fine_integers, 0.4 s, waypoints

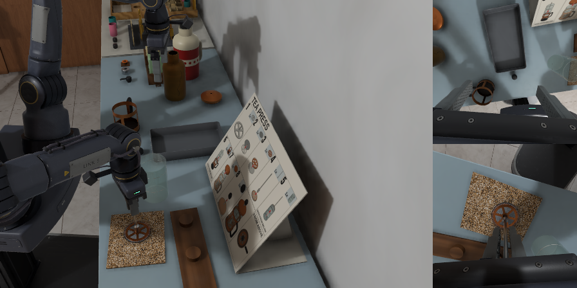R 408 -161 107, 0 0 -100, -58 82 1, 14. L 433 231 302, 0 0 -100, 0 -100 0, 110. Base. Camera 657 -877 912, -4 78 -63, 100 6 1
40801,-16133,10706,9504,-29929,-81,1434,43305,23099,30207,-31412,0,29,11000,0,0,0

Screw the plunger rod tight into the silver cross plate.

40783,-16104,10440,9213,-30016,-83,17,43308,23083,30201,-31408,0,9,11000,2,0,1
